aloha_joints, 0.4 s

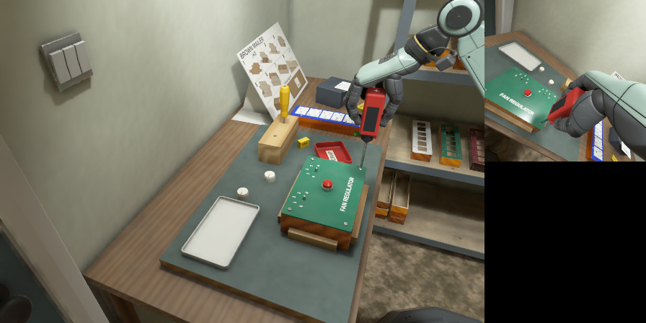R joints -43 -4 142 10 -102 -11, 320 297 244, 0 -1 -100, 51 86 -1, 35, tips 20 26 149, 32 79 150, 15 80 149, -14 52 67. Torso joints 742. Base. Camera -342 648 649, 80 -5 -60, -10 -99 -6
[-0.756, -0.072, 2.474, 0.168, -1.778, -0.198, 0.30, 0.020, 0.026, 0.149, 0.032, 0.079, 0.150, 0.015, 0.080, 0.149, -0.014, 0.052, 0.067, 0.742, 0.000, 0.000, 0.000]

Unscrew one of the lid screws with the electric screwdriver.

[-0.757, -0.081, 2.464, 0.168, -1.757, -0.202, 0.17, 0.028, 0.083, 0.121, 0.028, 0.052, 0.140, 0.006, 0.051, 0.134, -0.014, 0.052, 0.067, 0.742, 0.000, 0.000, 0.000]
